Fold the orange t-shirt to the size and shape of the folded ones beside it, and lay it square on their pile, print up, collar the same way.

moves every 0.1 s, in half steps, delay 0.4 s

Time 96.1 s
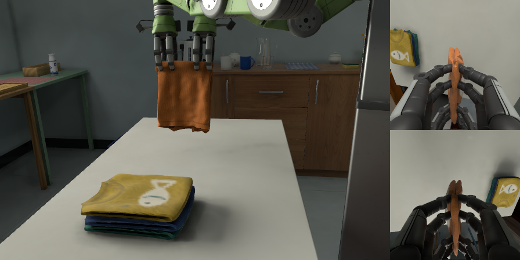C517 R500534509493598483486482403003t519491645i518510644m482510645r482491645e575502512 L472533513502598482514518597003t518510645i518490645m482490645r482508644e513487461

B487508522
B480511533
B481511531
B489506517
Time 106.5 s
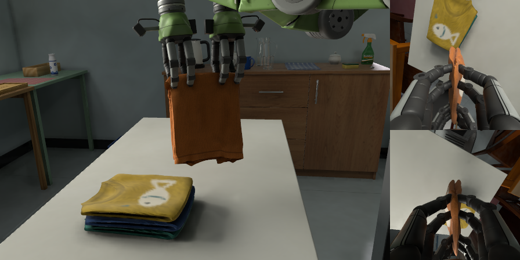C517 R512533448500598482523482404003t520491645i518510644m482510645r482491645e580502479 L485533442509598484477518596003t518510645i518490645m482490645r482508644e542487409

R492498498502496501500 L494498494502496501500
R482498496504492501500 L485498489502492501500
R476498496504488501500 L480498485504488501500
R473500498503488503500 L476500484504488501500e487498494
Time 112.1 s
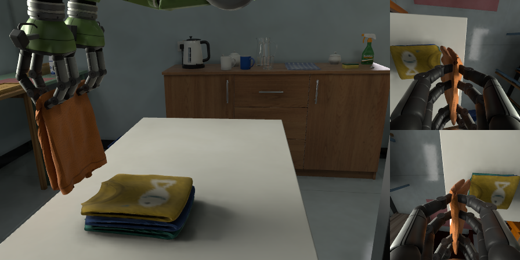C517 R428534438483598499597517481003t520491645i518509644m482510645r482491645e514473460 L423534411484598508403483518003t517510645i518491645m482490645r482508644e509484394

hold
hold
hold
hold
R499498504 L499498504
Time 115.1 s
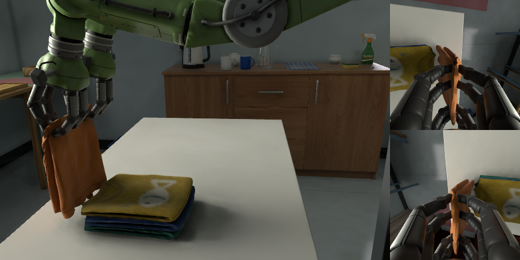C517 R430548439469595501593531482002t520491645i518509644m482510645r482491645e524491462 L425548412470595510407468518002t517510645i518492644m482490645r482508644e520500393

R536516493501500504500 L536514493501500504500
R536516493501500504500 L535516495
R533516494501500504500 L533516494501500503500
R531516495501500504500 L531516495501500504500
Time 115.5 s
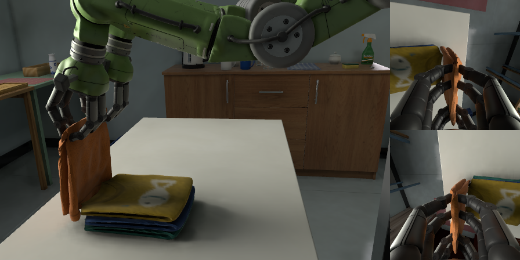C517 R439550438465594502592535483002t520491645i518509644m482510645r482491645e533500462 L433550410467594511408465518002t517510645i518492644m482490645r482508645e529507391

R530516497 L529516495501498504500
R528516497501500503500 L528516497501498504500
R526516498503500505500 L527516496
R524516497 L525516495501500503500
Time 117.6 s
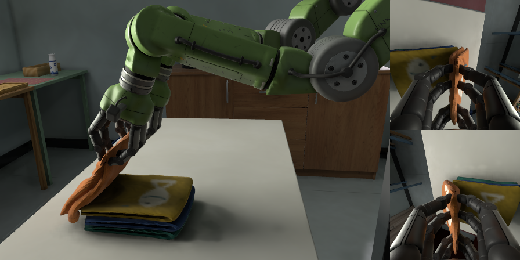C517 R456562434458591504589542483002t520490645i518509644m482510645r482491645e552513465 L451562407460591512411458517002t517510645i518492644m482490645r482508645e551520388

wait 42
R508502501501500503500 L508502501
R513506500 L513508500501500503500
R518512497 L517512499
R518514497501498503500t499524486 L520512498
R520514498501498504500 L520514496501498503500
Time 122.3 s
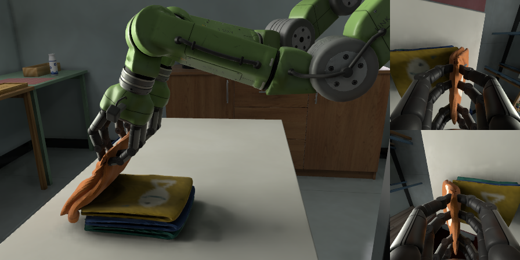C517 R456562434458591504589542483002t520490645i518509644m482510645r482491645e552513465 L450562407460591512411458517002t517510645i518492644m482490645r482508645e551520388

R521516499 L522516497501498504500
R524518497499500502500 L524518497
R525518495501500504500 L527518496501500504500
R527520496 L527520496
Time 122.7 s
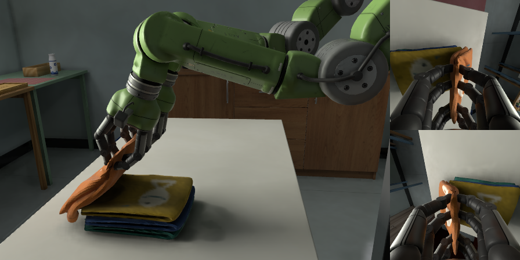C517 R458564434457590504589543483002t520490645i518509644m482510645r482491645e555514465 L453564407459590513411457517002t517510645i518492644m482490645r482508645e554521387

R528520497501500504500 L527520494501500504500
R529520495501500504500 L527520494501500504500
R531520495501500504500 L529520495501500504500
R528518497501500504500 L530520497501500504500
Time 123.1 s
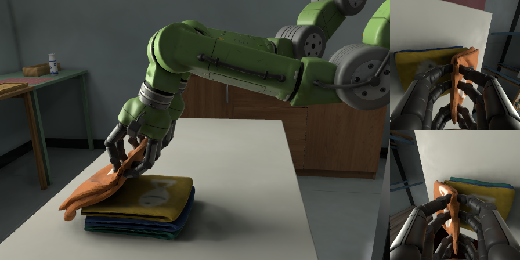C517 R463568433455589504588545484002t519490645i518509644m482510644r482491645e559517466 L457568406457589513412455516002t517510645i518492644m482490645r482508645e560523386

R528520497501500504500 L528518497501500504500
R527518494501500504500 L528518497501500504500
R527518496501498504500 L527516496501500504500
R527516496501498504500 L525516495501500504500
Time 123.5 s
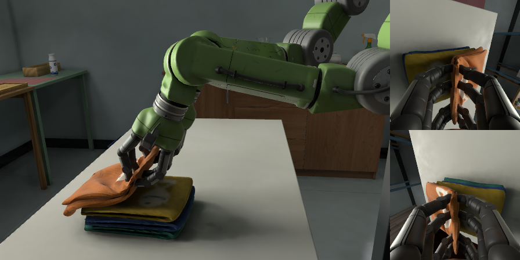C517 R469573432452588505586548484002t519490645i518509644m482510644r482491645e565519468 L464573404454588513414452516002t517510645i518492644m482490645r482508645e567525385

R525514495501500504500 L525516495503498505500
R522512497 L522512497
R520512496501500503500 L522512497501500504500
R520512498501500503500 L518510497
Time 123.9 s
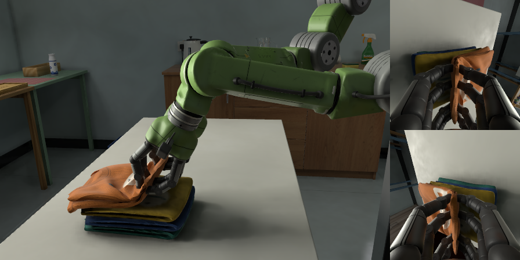C517 R473576431450587505585550484002t519490645i518509644m482510644r482491645e569521470 L468576404452587514415450517002t517510646i518492644m482490645r482508645e574526384

R515508499 L518508497
R511504499499498502500
hold
L502500501
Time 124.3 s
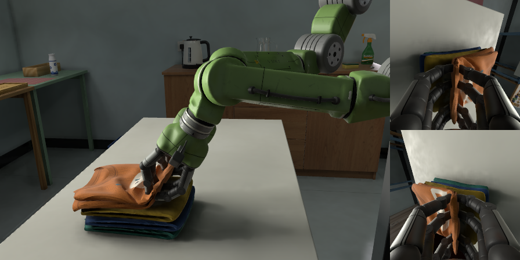C517 R478580430448585506584552484002t519490645i518509644m482510644r482491645e573523471 L473580403449585514416448516002t517510646i518492644m482491645r482508645e580527383

hold
hold
hold
hold
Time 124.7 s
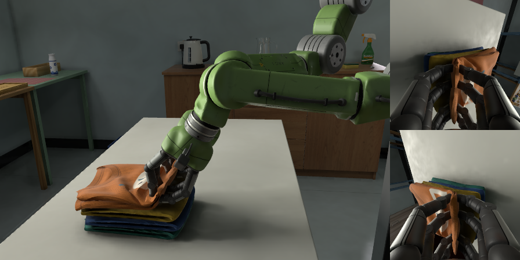C517 R480581430447585505583553484002t519490645i518509644m482510644r482491645e575523472 L474580402449585514416447516002t517510646i518492644m482491645r482508645e583527383

R504500501 L504500499
R508500501500500500500 L508500501
R513502498501500498500 L511502499501500498500
R513502498 L513502498
R513502498499500497500 L513502498499500497500
R515502499499500497500 L515502499499500497500
R513502498499500497500 L513500498
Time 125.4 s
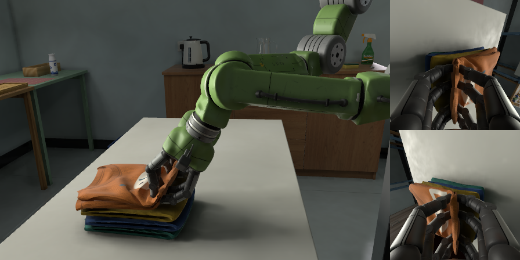C517 R480581430448585505584553484002t519490645i518509644m482510644r482491645e575523472 L475581402449585514416448516002t517510646i518492644m482491645r482508645e583527382

R511502499501500498500 L511502499501498498500
L506502500
hold
hold
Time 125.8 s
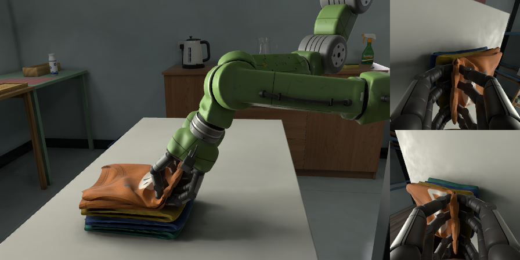C517 R483582429449586505585551484002t519490645i518509644m482510644r482491645e576523473 L478581402451586514415449517002t517510646i518492644m482491645r482508645e585526382

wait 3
R504498499499500496500t499522488i500470483m500469482r500531481 L504498499499500496500t501477487i500530482m500530482r500470481
R507498498498500493500t499511494i500484492m500482492r500517491 L507498498498500493500t501488494i500516492m500517492r500483492
R506498500498500493500t499497500i500502501m500501500r500498500 L507498498498500493500t501502500i500498501m500499500r500502500
R506500500498500493500t499494501i500507502m500506502r500493501 L508500501499500491500t501505501i500493502m500494502r500507502
R506500500499500491500t499491501i500512502m500510502r500490501 L506500500499500491500t501508501i500488502m500489502r500512502
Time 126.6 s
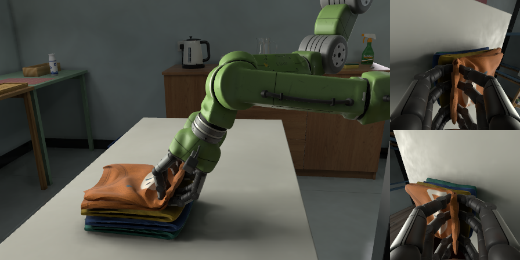C517 R484582429450586505585550484002t519490645i518509644m482510644r482491645e576523473 L479582402452586514415450516002t517510646i518492644m482491645r482508645e585526382

R506498500499500491500t500494501i500509501r500492501 L506498500499500491500t501505501i500492502m500492502r500509502
R504498499499500491500t500494501i500507501m500507501r500493501 L504498499498500493500t501508500i500492500m500493500r500508500
R506500500499500491500t500497500i500503500m500503500r500497500 L504498501498500493500t500503500i500498500m500498500r500502500
R506500500498500493500t500497500i500503500m500503500r500497500 L504500501499500491500t500503500i500497500m500497500r500503500
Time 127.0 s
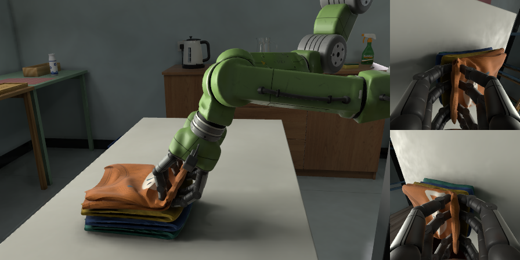C517 R485582429454589504587546483009t519486646i518512645m482512645r482488646e575523472 L480582401456589513412455517010t518514646i518488646m482488645r482511645e584526382

R506500500498500493500 L506500500499500491500t500502500i500498500m500497500r500503500
R506498500499500491500t500497500i500503500m500503500r500497500 L506498500499500491500i500497500m500496500
R506498500499500491500 L506498500498500493500m500498500
R506498500498500493500t500497500i500503500m500504500r500496500 L506498500498500493500t500503500i500496500m500497500r500503500
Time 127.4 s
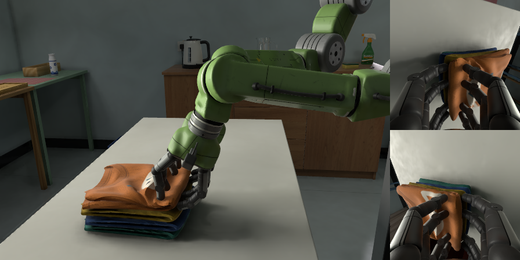C517 R486582429460592503590540483026t518479647i518521647m482521647r482479647e574522472 L481582401461591512410460517027t519522647i518479647m482479647r482521647e581526383

R504498499498500493500 L506500500499500491500i500497500r500503500
Rt500498500r500498500
R502498501499500497500 Lm500499500
R504500501
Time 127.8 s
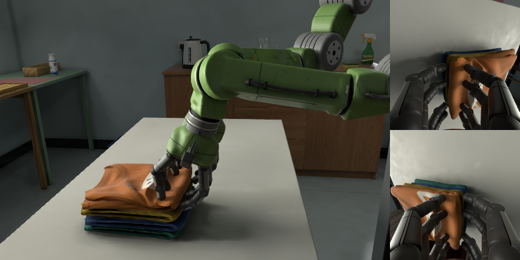C517 R487582428465594502592535483031t518476647i518524647m482523647r482477647e572522471 L482582401466594511408465517031t519524647i518477647m482476647r482523647e579526383

hold
R502498501 L504498501
R502494501 L504494501
R502490501 L502490501
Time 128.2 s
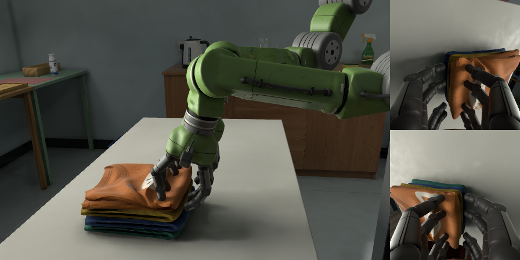C517 R488582428469595501593531482036t518474647i518526647m482527647r482474647e571521471 L482582401471595510407469518037t519526647i518474647m482474647r482526647e577526383

R502486501e498490499 L503486499e498502499
R502484501 L503482499e496508501
R504482501501500498500 L502482501e496506501
R504482501 L502480501499500497500e493500502
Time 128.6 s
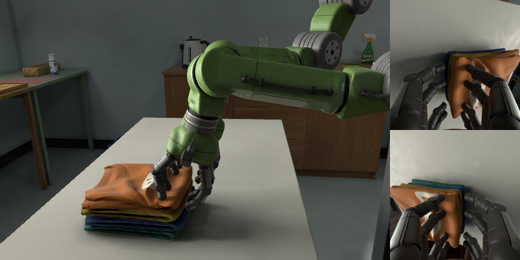C517 R488581428469595501593531482037t518473647i518526647m482527647r482474647e571521471 L483582401471595510406469518037t519527647i518473647m482474647r482526647e578526383

R502478501 L502478501e493496502
R501478503e498498499 L502478501e494494500
R501476503 L501476498
R501474503t500498500i500503500m500502500r500497500 L501474498t500502500i500498500m500497500r500502500
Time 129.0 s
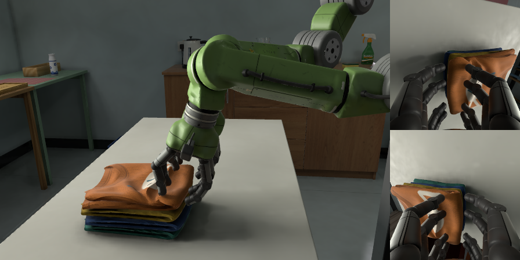C517 R488578428470595501594530482037t518473647i518526647m482527647r482474647e571520471 L483578401471595510406469518037t519527647i518473647m482474647r482526647e577527383

R504472501499500497500t500492500i500509500m500508500r500492500 L503474499t500508500i500492500m500492500r500508500
R503472503t500487500i500514500m500513500r500487500 L501472498499500497500t500513500i500487500m500487500r500513500
R502470507t500484500i500517500m500517500r500483500 L499470496t500516500i500483500m500483500r500517500
R501470511501500498500t500483500i500518500m500518500r500482500 L496468494499500497500t500517500i500482500m500482500r500518500
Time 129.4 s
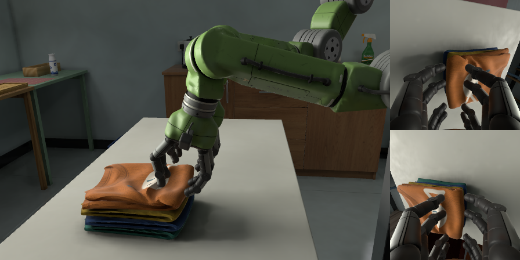C517 R488574429470595501594530482037t518473647i518526647m482527647r482474647e571520471 L483574400472595510406470518037t519527647i518473647m482474647r482526647e576525383

R499468515499500496500t500482500i500518500m500519500r500481500 L495468490499500496500t500518500i500481500m500481500r500519500
R496466518499500496500t500482500i500518500m500519500r500481500 L492466485t500518500i500482500m500481500r500519500
R497464522499500496500t500482499i500518499m500518499r500482499 L489466482499500496500t500518499i500482499m500481499r500519499
R496466524t500482499i500518499m500518499r500482499 L487464481t500517499i500482499m500482499r500518499
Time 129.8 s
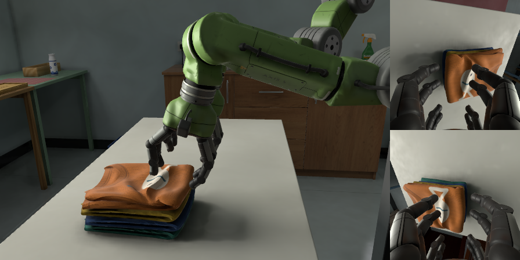C517 R488569429471596501594529482062t518461647i518539647m482538647r482462647e571518471 L483569400473596510406471518061t519539647i518462647m482462647r482538647e575525384

R496468524501500496500t500489500 L488466479499500496500t500511500
R498470525501500496500i500507500 L490470480
R498472525t500499500 L489472482499500497500t500502500i500498500r500502500
R499474523501500498500 L489474482497500497500
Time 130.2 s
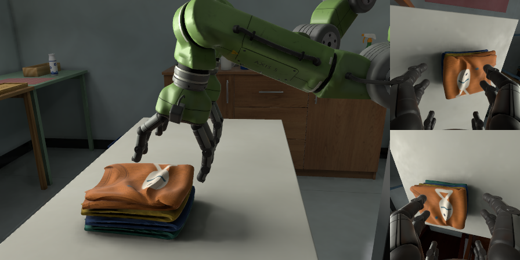C517 R488561433474596500595526482113t518435647i518564647m482564647r482436647e570516471 L480561396475596509405474518113t519565647i518436647m482436647r482564647e571523384

R499476523501502496500 L491474482496500499500
R499476523503502497500 L491476482496500499500
R497478522 L492480480496498499500
R500482521503500497500 L491480482
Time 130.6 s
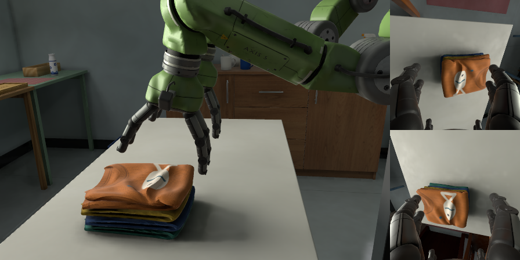C517 R487556438475597500595524482126t518426647i518574646m482574647r482426646e569515472 L478556393477597509405476518126t519574647i518426646m482426646r482574646e565521384

R500482521 L493482483496500499500
R500484521 L492482485
R498486518503500499500 L492486485
R499488516 L494488486498498499500
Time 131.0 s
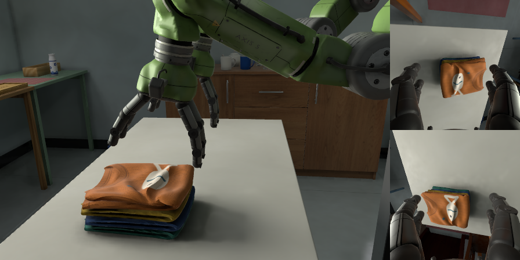C517 R486551443477597502596523482126t518426646i518574647m482574647r482426646e568513472 L476551388478597506404478518126t519574646i518426646m482426646r482574646e561519383

R499488516503502499500 L494488487
R501488515 L495488488498500499500
R501494509 L498492493
hold
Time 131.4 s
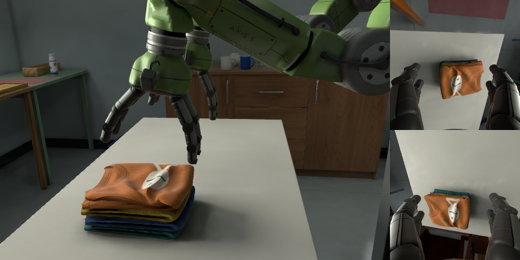C517 R486548447479598503596521482126t518426646i518574647m482574647r482426646e567511473 L474548385479598505404478518126t519574646i518426646m482426646r482574646e558517383

hold
hold
hold
hold
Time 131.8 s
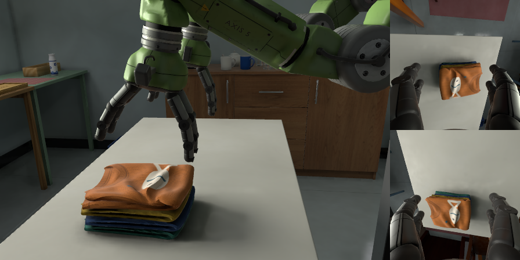C517 R485546449479598504596521481126t518426646i518574647m482574647r482426646e566510473 L473546383480598504404479518126t519574646i518426646m482426646r482574646e556516382

hold
hold
hold
hold
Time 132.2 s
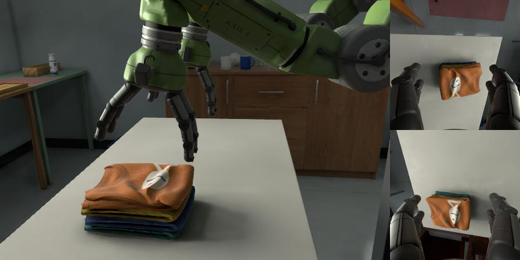C517 R485546449479598504596521482126t518426646i518574647m482574647r482426646e566510473 L473546383479598504404479518126t519574646i518426646m482426646r482574646e556516382

hold
hold
hold
hold
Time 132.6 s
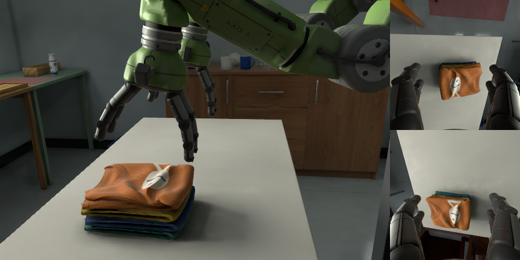C517 R485546449479598504596521482126t518426646i518574647m482574647r482426646e566510473 L473546383479598504404479518126t519574646i518426646m482426646r482574646e556516382

done
